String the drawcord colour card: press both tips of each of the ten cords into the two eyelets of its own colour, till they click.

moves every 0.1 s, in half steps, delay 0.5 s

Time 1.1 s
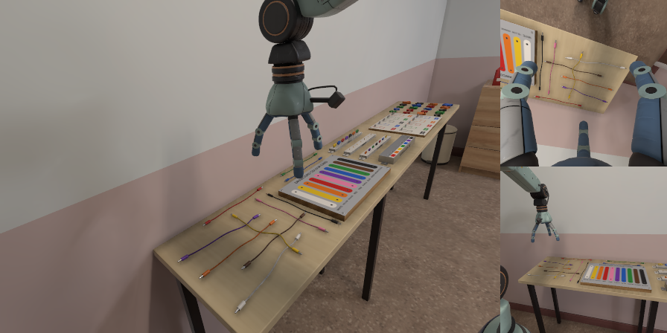C525 R517551377499600500415500447142t500418647i571541647m429541647e584463326

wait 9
Rt500501500i499500500m501500500
Rt500512500i490494500m510494500
hold
Rt500510499i491495499m509495499
Rt500507499i491495499m509495499
Rt500506500i490495500m510495500
Rt500505500i490494500m510494500
Rt500506500i489494500m511494500
Rt500507500i490494500m510494500
Rt500508500i490494500m510494500
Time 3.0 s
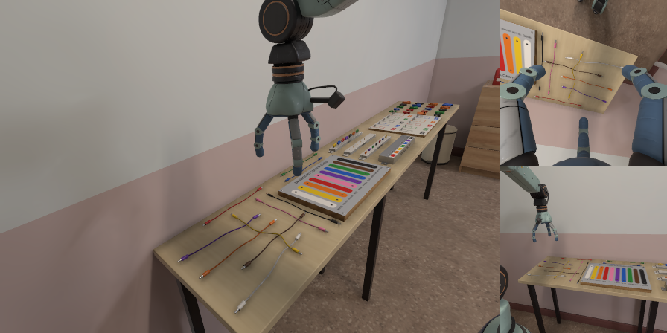C525 R517551377499600500415500447123t500430647i560535647m440535647e584463326

Rt500509500i490494495m510494495
Rt500509500i490494492m510494492
Rt500509500i488493487m512493487
Rt500511495i490494490m510494490
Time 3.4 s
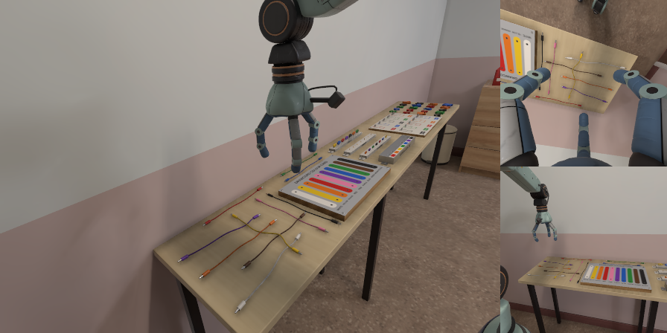C525 R517551377499600500415500447100t500438646i548528647m452528647e584463326

Rt500512492i490494494m510494494
Rt500512489i491495498m509495498
Rt500513491i495497500m505497500
Rt500510494i496497500m504497500
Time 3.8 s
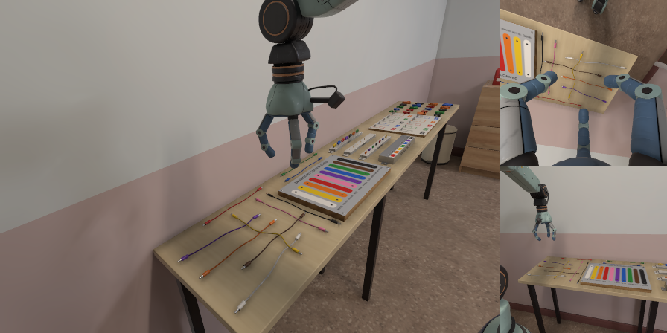C525 R517551377499600500415500447072t500449646i535520642m465520642e584463326

Rt500507497i497498500m503498500
Rt500505499i498499500m502499500
Rt500504500
Rt500505500
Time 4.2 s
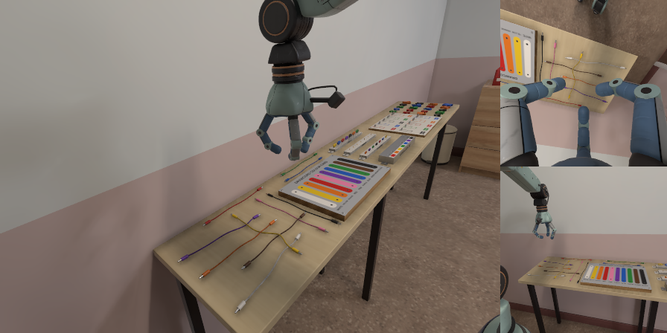C525 R517551377499600500415500447043t500464639i522513633m478513633e584463326

Rt500504499i497499498m503499498
Rt500506497i493496496m507496496
Rt500501500i500500501m500500501
Ri502501501m498501501
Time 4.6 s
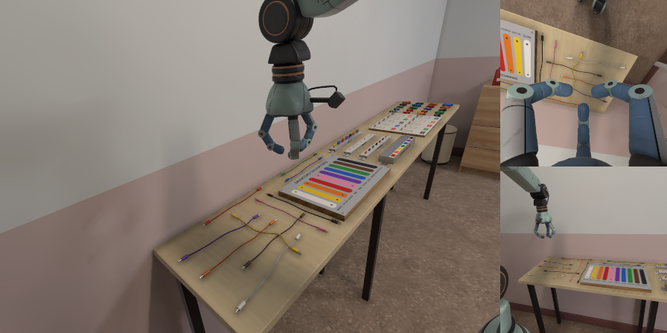C525 R517551377499600500415500447029t500474633i518510633m482510633e584463326

Ri504502502m496502502
hold
B501498502
B505493508
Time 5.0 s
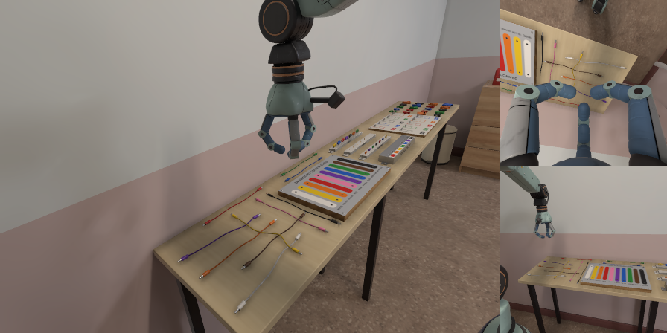C525 R517551377499600500415500447021t500480631i515509631m485509631e584463326

B510486516
B514479523
B518473529
B521470533
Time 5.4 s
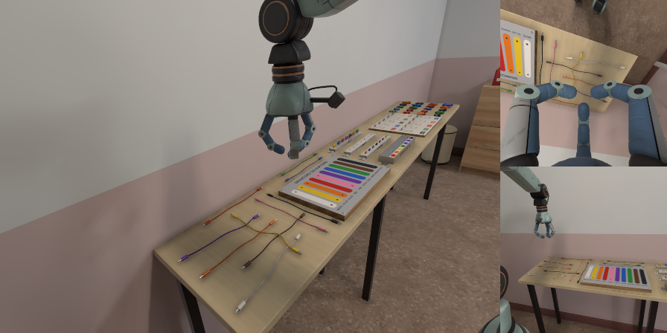C525 R517551377499600500415500447024t500480632i517510632m483510632e584463326

B522468536
B522468536
B521469534
B520472531
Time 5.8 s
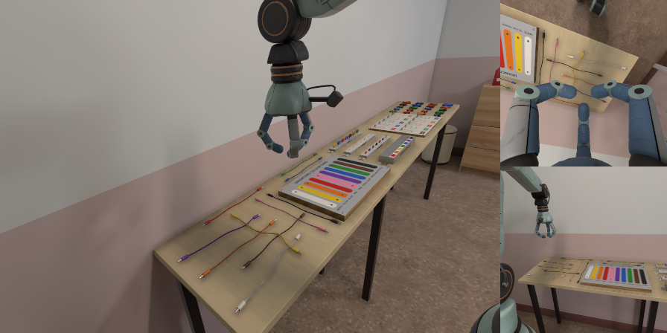C525 R516551379500600500418500443025t500480632i518510632m482510632e586463332

B516477526
B512483520
B507489512
hold
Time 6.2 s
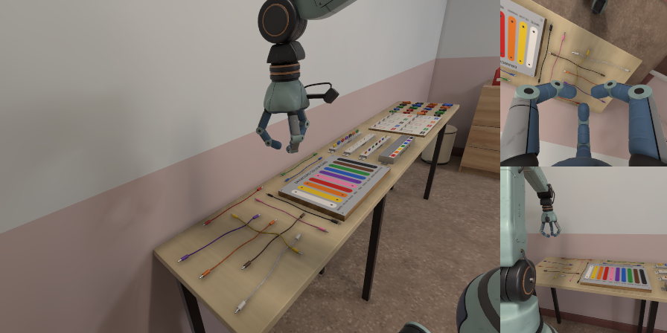C525 R516551386499600500425500434025t500480632i518510632m482510632e591463349

hold
hold
hold
hold
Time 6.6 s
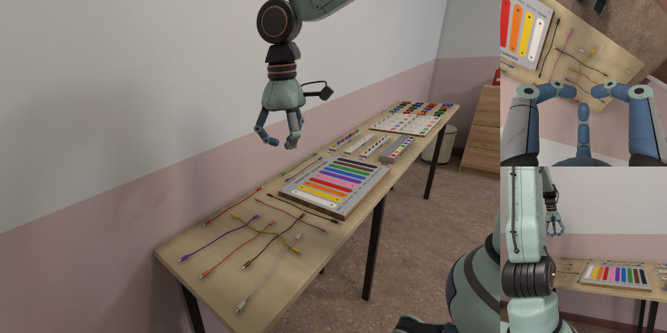C525 R515551391499600500430500429025t500480632i518510632m482510632e592463357

hold
hold
R500502500
R500508500e500508500
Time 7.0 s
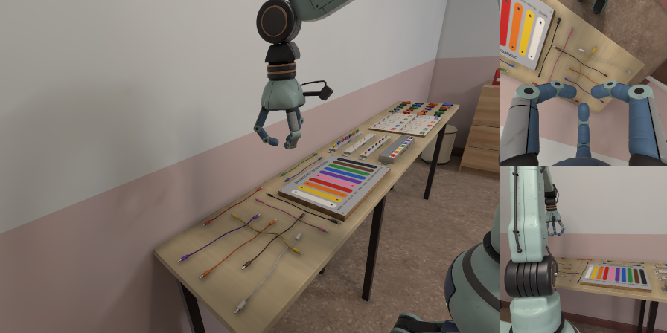C525 R515551390499600500430500429025t500480632i518510632m482510632e592463357

R500522500e500522500
R501536498e500536500
R501544498e499542502
R500554500e496544502
R499550502e498542503
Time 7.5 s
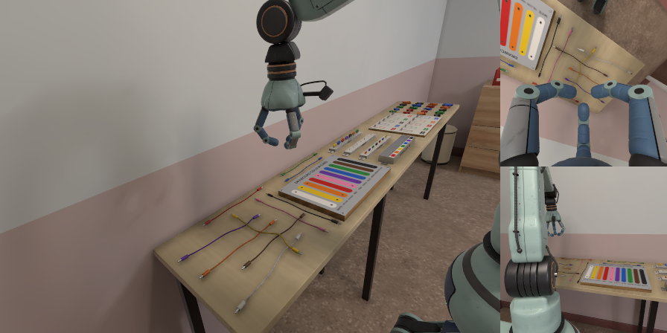C525 R515551390499600500430500429025t500480632i518510632m482510632e592463358

R499546502e498542503
R499542502e499542502
R500540500e501542503
R500540500e501542503
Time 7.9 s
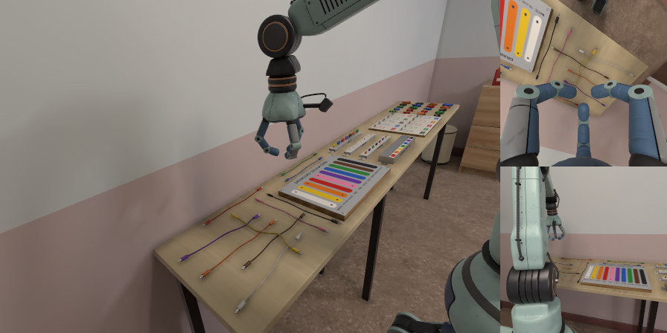C525 R515559390500600500430500429025t500480632i518510632m482510632e592470358

R500542500e499542504
R500544500e499542504
R500540500e502542504
R500534500e503542502
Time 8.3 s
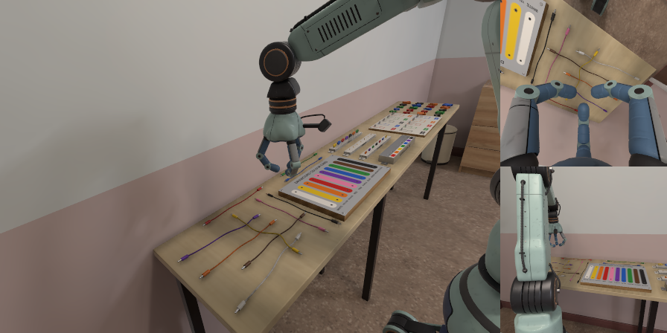C525 R515570391500600500430500429025t500480632i518510632m482510632e591479358

R500524500e506540502
R501512498e506524502
hold
R500500500
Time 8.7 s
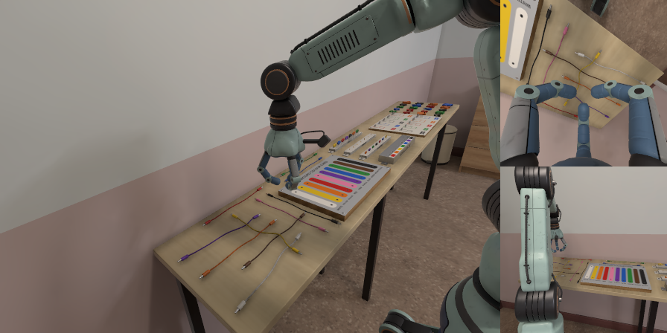C525 R515579391500600500430500428025t500480632i518510632m482510632e592488359

hold
hold
R499502502
R498504513
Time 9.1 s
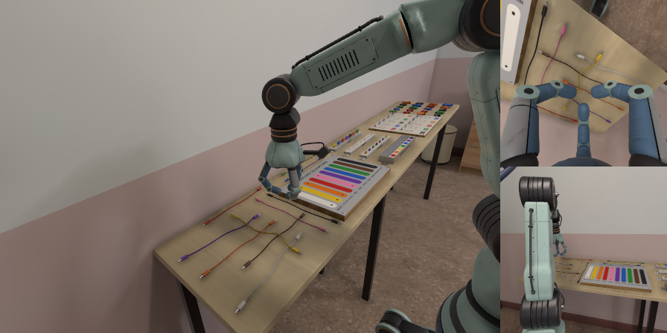C525 R515584391499600500430500429025t500480632i518510632m482510632e593496360

R495510530
R493516551
R491520568
R487524585
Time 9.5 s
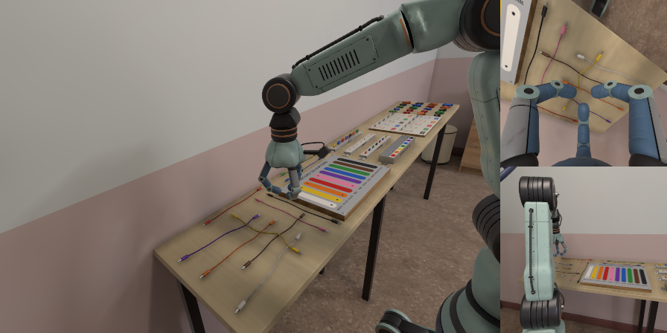C525 R515584390499600500430500429025t500480632i518510632m482510632e593496360

R483528599
R483530606
R484532612
R483532609
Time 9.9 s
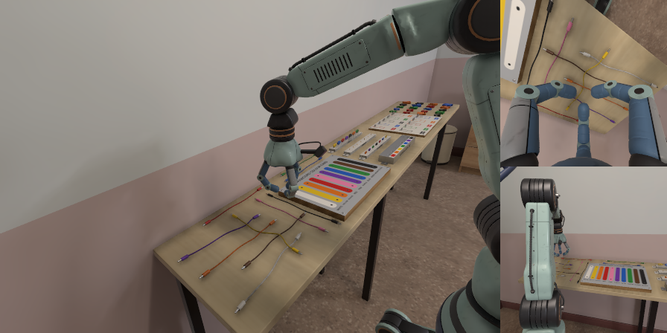C525 R514587399500600500430500428025t500480632i518510632m482510632e588498363

R484532604
R486538589
R489544574
R491546549
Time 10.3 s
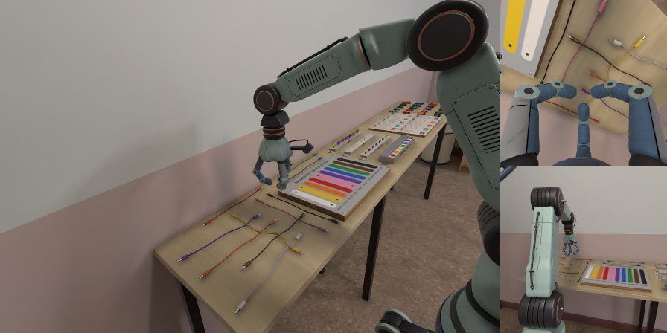C525 R511592418500600500430499428025t500480632i518510632m482510632e580503371

R494548527
R497540512
R499528504
R502514501
